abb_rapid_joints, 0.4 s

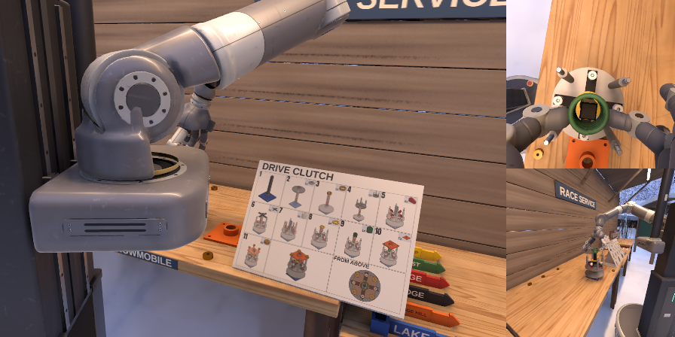R joints -25 63 75 110 -69 57 38, 69 547 242, -36 17 -92, 40 92 1, 38, tips 0 -34 158, 30 94 176, 0 27 160, -30 98 175. Torso joints 874. Base. Camera 172 -490 496, 12 96 -27, 99 -11 5
MoveAbsJ [-24.7,63.1,75.4,109.8,-68.7,57.0,37.6], vmax, fine, tool0;
g_MoveTo 37.6;
Set_thumb [0.0,-34.0,157.9];
Set_index [30.3,94.4,176.4];
Set_middle [0.0,27.0,160.5];
Set_ring [-30.3,98.1,175.3];
Set_torso [874.0];
Set_base [0.0,0.0,0.0];

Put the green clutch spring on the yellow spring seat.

MoveAbsJ [-26.1,65.3,71.5,110.2,-70.7,52.5,39.5], vmax, fine, tool0;
g_MoveTo 23.0;
Set_thumb [0.0,-26.0,155.1];
Set_index [30.3,94.0,176.6];
Set_middle [0.0,15.2,156.2];
Set_ring [-30.3,97.7,175.5];
